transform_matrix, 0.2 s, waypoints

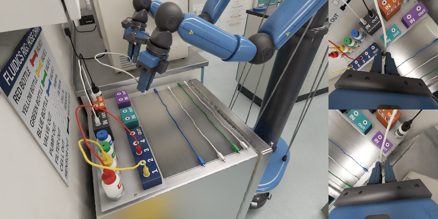R 672 -145 178, 37 17 -91, 78 -60 21, 13. L 692 120 189, 40 -14 -91, -73 -65 -22, 13. Base. Camera 795 665 517, -23 -75 -62, -94 34 -7
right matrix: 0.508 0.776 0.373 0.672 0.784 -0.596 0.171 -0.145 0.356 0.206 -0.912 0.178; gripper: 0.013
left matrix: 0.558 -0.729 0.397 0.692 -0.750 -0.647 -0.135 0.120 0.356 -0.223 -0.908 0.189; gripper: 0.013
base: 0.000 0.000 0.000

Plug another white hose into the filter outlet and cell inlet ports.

right matrix: 0.529 0.718 0.452 0.691 0.695 -0.673 0.254 -0.150 0.487 0.180 -0.855 0.187; gripper: 0.000
left matrix: 0.580 -0.658 0.481 0.719 -0.656 -0.727 -0.203 0.080 0.483 -0.198 -0.853 0.203; gripper: 0.000
